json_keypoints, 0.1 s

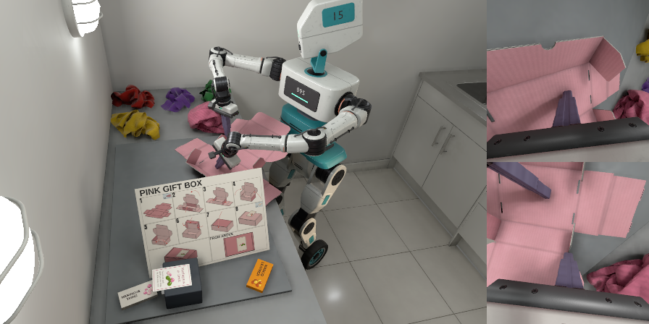R 396 -190 968, -10 9 -99, 14 -98 -11, 0. L 529 -79 909, -9 -50 -86, 10 -86 49, 0. Base. Camera 1261 909 1932, -52 -58 -63, -78 63 6
{"right": {"points": [407.5, -200.8, 1087.1, 394.3, -179.7, 969.3, 397.1, -199.4, 967.2]}, "left": {"points": [539.3, -18.7, 1012.0, 530.1, -87.7, 913.7, 528.0, -70.4, 903.8]}, "base": [0.0, 0.0, 0.000]}

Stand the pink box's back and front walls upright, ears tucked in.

{"right": {"points": [444.6, -195.9, 1091.3, 422.8, -176.2, 974.5, 425.4, -196.0, 972.4]}, "left": {"points": [540.2, -20.2, 999.6, 529.6, -88.1, 900.7, 527.5, -70.7, 891.0]}, "base": [0.1, 0.0, 0.000]}
